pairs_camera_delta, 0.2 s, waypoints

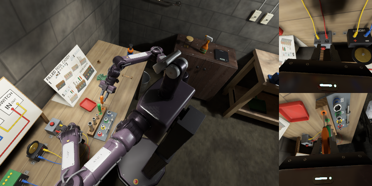R -260 41 1083, -43 87 25, 85 48 -23, 23. L -475 240 957, -65 15 75, -51 64 -57, 27. Base. Camera 1100, 13 -60 -79

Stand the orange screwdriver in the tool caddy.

R: position x=-3 y=+12 z=+15 rotation rx=+0.1 ry=+0.0 rz=+0.0 grip=-23 | L: position x=+0 y=+0 z=+0 | base forward=+0 left=+0 turn_left=+0.0
